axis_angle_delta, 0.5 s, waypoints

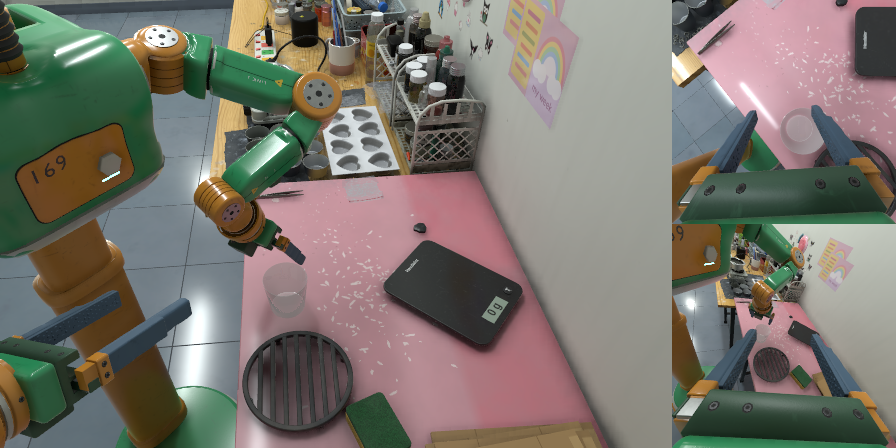R 354 -71 1153, -21 91 -36, 91 32 27, 80. L 209 234 894, -9 49 -86, 99 17 -1, 80. Camera 690 -183 1544, -47 56 -68, 77 64 0

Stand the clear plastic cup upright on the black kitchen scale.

right position: 0.0 0.0 0.0; rotation: -0.23 -0.97 -0.09 0.1
left position: 2.0 -3.7 -0.6; rotation: 0.79 -0.32 0.52 0.2
